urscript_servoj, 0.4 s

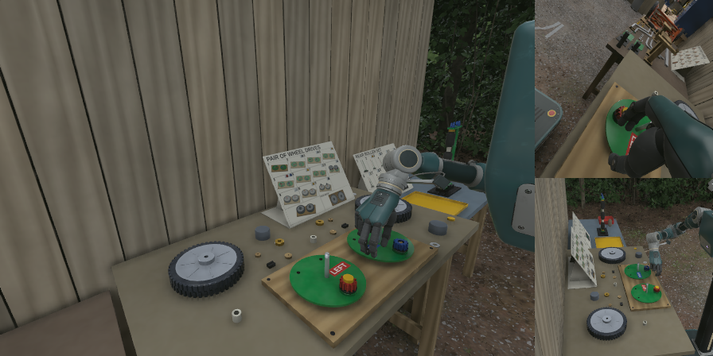R joints 11 50 -28 127 76 -76 -44, 334 -100 127, 1 -1 -100, -1 100 -1, 43, tips 15 18 125, 23 76 125, 6 76 125, -10 41 66, -21 40 59. Torso joints 778. Base. Camera 38 439 501, 77 -56 -31, -60 -80 -5
servoj([0.1945, 0.8737, -0.4936, 2.2236, 1.3214, -1.3343, -0.7674])
rq_move(141)
set_thumb([0.015, 0.018, 0.125])
set_index([0.023, 0.076, 0.125])
set_middle([0.006, 0.076, 0.125])
set_ring([-0.010, 0.041, 0.066])
set_little([-0.021, 0.040, 0.059])
set_torso([0.778])
set_base([0.000, 0.000, 0.0000])

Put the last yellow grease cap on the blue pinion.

servoj([0.1962, 0.8710, -0.4958, 2.2239, 1.3187, -1.3354, -0.7650])
rq_move(142)
set_index([0.023, 0.075, 0.125])
set_little([-0.021, 0.039, 0.059])
set_base([-0.017, -0.085, -0.0001])
